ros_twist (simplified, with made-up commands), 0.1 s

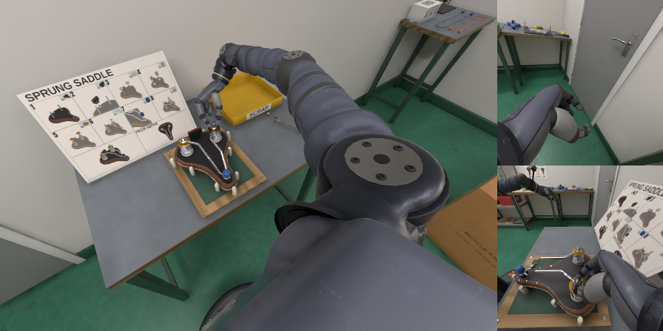R 537 -393 925, -49 31 -82, 54 84 -1, 0, tips 15 36 124, 17 57 126, 6 44 72, -9 40 64, -21 40 58. L 536 303 931, 68 -31 -67, -41 -91 0, 19, tips 15 -23 125, 15 -70 125, 7 -44 74, -10 -41 66, -21 -39 60. Base. Head -50 53. Camera 98 -56 1415, 38 -46 -80, -77 -64 0

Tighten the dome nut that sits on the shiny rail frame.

right_twist: {linear: {x: -0.004, y: -0.004, z: -0.001}, angular: {x: 0.00, y: 0.00, z: -0.53}}
right_gripper: {position: 0.000}
right_thumb: {thumb_x: 0.000, thumb_y: 0.000, thumb_z: 0.000}
right_index: {index_x: 0.001, index_y: -0.013, index_z: -0.010}
right_middle: {middle_x: 0.000, middle_y: 0.000, middle_z: -0.013}
right_ring: {ring_x: 0.000, ring_y: 0.000, ring_z: -0.022}
right_little: {little_x: 0.000, little_y: 0.000, little_z: 0.000}
left_twist: {linear: {x: 0.000, y: 0.000, z: 0.000}, angular: {x: 0.00, y: 0.00, z: 0.00}}
left_gripper: {position: 0.019}
left_thumb: {thumb_x: 0.000, thumb_y: 0.000, thumb_z: 0.000}
left_index: {index_x: 0.000, index_y: 0.000, index_z: 0.000}
left_middle: {middle_x: 0.000, middle_y: 0.000, middle_z: 0.000}
left_ring: {ring_x: 0.000, ring_y: 0.000, ring_z: 0.000}
left_little: {little_x: 0.000, little_y: 0.000, little_z: 0.000}
cmd_vel: {linear: {x: 0.000, y: 0.000}, angular: {z: 0.00}}
head: {pan: 0.00, tilt: 0.00}
